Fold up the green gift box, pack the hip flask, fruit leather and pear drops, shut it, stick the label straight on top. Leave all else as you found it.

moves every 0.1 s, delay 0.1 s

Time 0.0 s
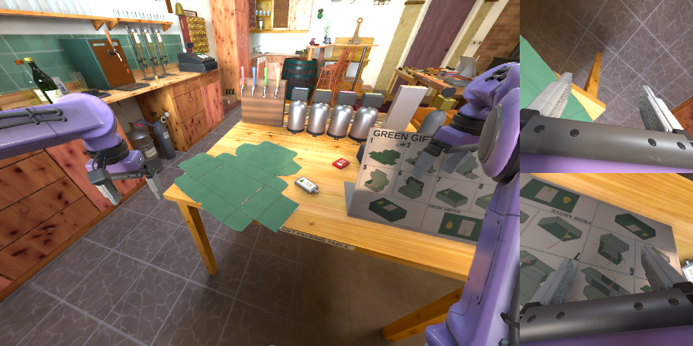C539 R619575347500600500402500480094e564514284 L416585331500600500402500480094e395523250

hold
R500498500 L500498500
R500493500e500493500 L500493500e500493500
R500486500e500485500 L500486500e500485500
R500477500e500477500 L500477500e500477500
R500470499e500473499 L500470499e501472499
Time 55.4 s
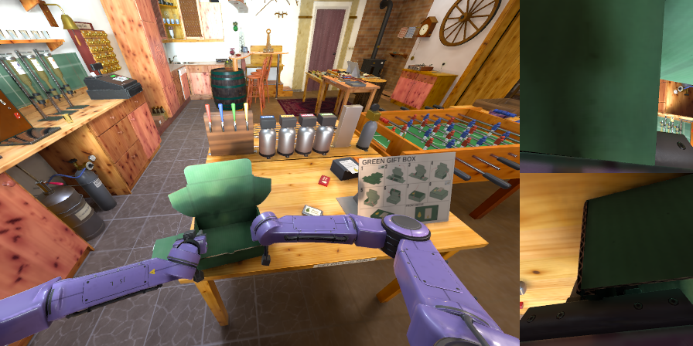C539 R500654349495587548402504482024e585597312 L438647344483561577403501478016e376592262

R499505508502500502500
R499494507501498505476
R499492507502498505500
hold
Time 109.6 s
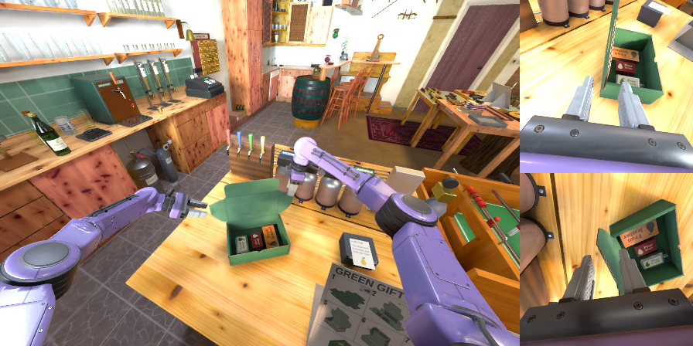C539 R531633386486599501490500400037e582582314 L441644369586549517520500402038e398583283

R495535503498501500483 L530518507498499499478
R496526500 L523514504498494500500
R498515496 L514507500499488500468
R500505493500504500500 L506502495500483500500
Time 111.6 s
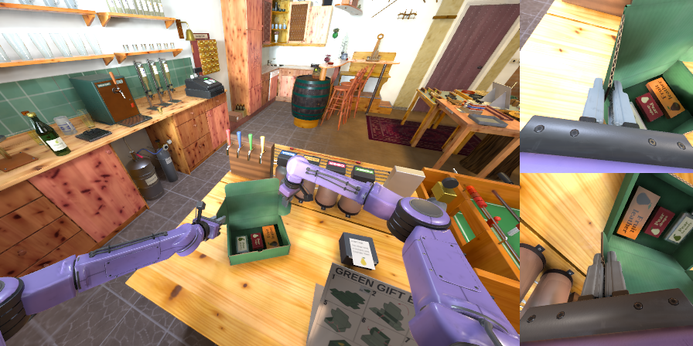C539 R526644377490599508426498432006e588583311 L457650364530556577594499465013e382589268

R492500494499522499500 L508498499494477502500
R492500494499521499500 L509498500494477502500
R491500495500521499500 L509499500494478501500
R491500495500521499500 L509499500494478501500
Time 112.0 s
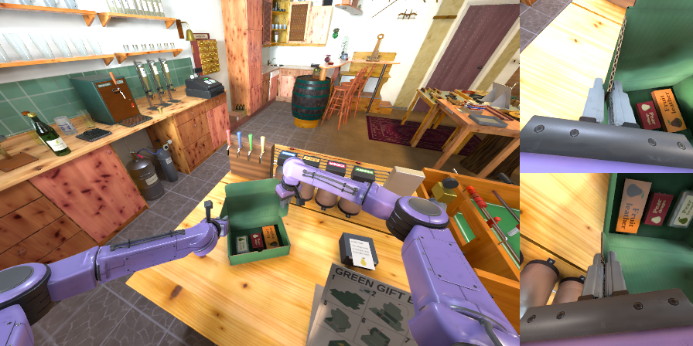C539 R524644376494599510411499455006e587582312 L460650363507563578600499492013e389590275

R490500496500521499500 L508499501494477500487
R490501495501522500500 L509500500498476500500
R490502493504522501500e500499500 L509501499502476501500
R494505489511518502500 L507504495509481502500
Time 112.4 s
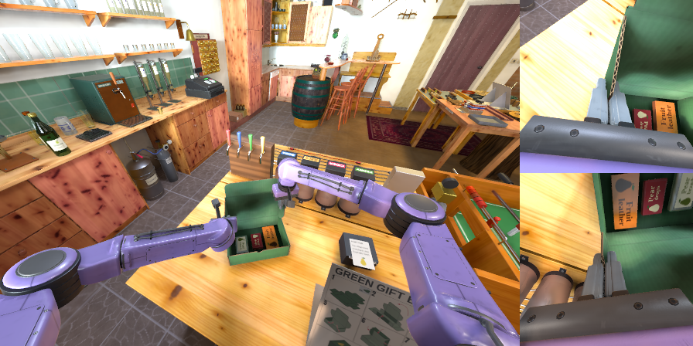C539 R521644374497599512402500478006e585580313 L463651363488566574599499516006e398589282

R497508485516511504500 L506506491515488503500
R501511482521505505500 L504509488520494503500
R502513481523502505500 L504510487523498504500
R503515481524499505500 L503512487524502505500
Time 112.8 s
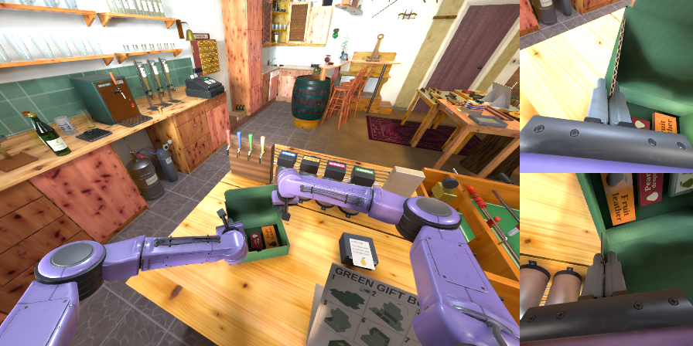C539 R520646370496595530400499491006e591581310 L464653360475552582595499530006e406590287

R504517482524496504500 L502513488523504506500
R505518484523494503500e526517479 L501513488522507507500
R506517486521492501500 L501513489521508507500
R504513489515494500500 L501510492514507505500
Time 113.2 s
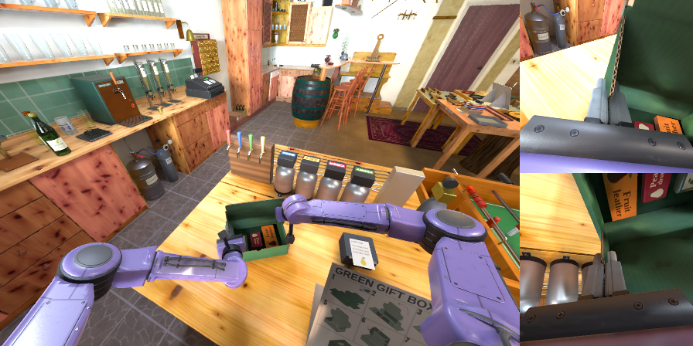C539 R521650365491585552401498487006e601584304 L465656357476530592596498526006e410593288

L501506496507504503500
hold
hold
hold
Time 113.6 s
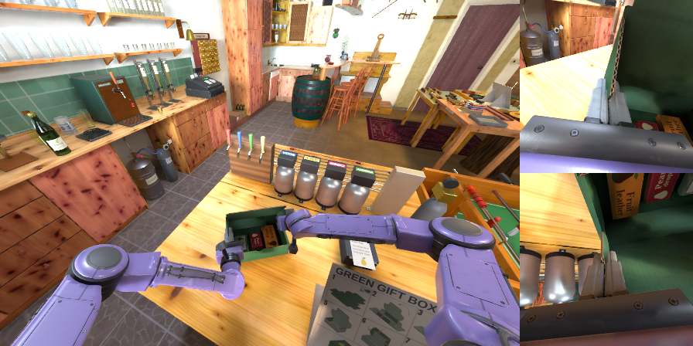C539 R522653363488577563402500482006e605587300 L465658354480517596598499521006e413595287

hold
R504484484499500500520
R509468472498498500500
R519463473497492497500 L501499499
R530471485495486494500
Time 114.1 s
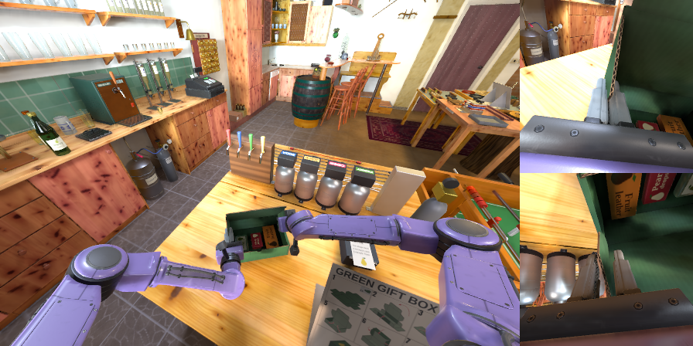C539 R523649359488577562402499482026e607585298 L465658354480518596598499520006e413595287

R537482496494481492500
R539487504493478491500
R534487508492477491500
R525484511492477492500
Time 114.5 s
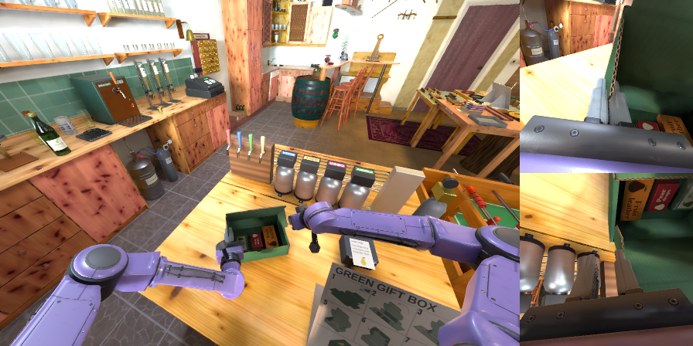C539 R533642356483582555407505465026e616580289 L465658354480518596598499521006e412595288

R511480515492477492500
R499477520493476491500
R489475524493476491500e482494527
R483475526493476491500
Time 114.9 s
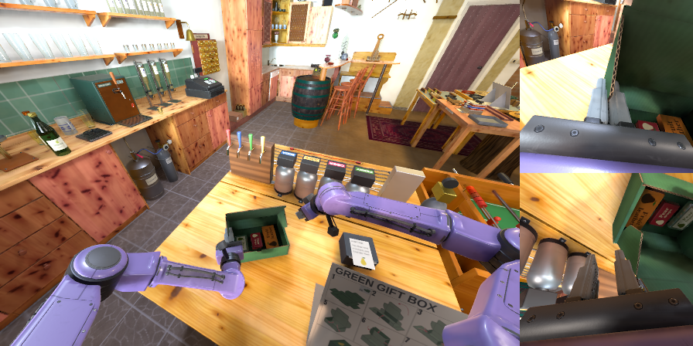C539 R539636360479588543419509442026e617577287 L465658355480518596598499521006e412595288

R480474526493477491500
R478474525493477491500
R476476521493477491500
R473479515493477492540
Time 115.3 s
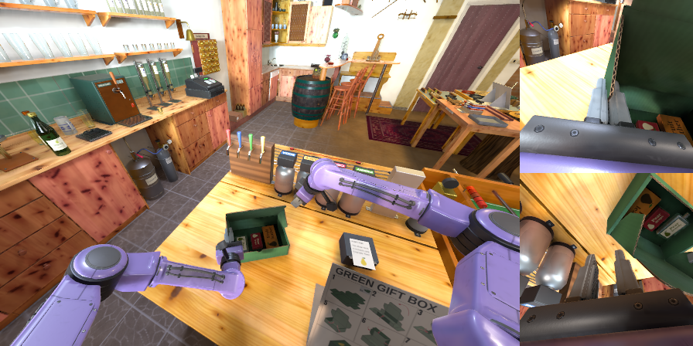C539 R533628368479593530438511422026e609574297 L465658354480518596598499521006e412595287

R468485507493477492540
R464489500493477492531e461494526
R460494495493477491500
R458496492493477491500
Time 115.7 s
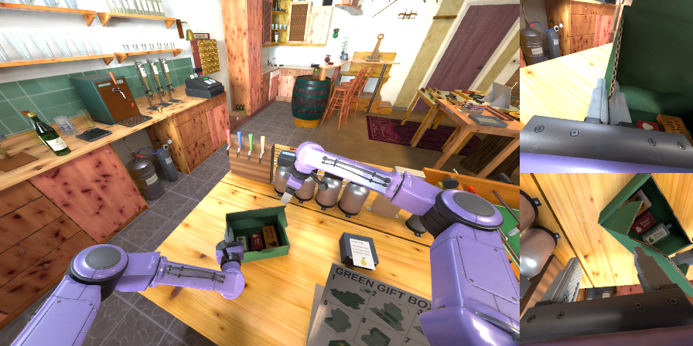C539 R524623372481597517461508408075e597571307 L465658354480518596598499521006e412595287

R457497490493477491500
R457497489493477491500
R458497489493477491500e448497517
R458497489493477491500
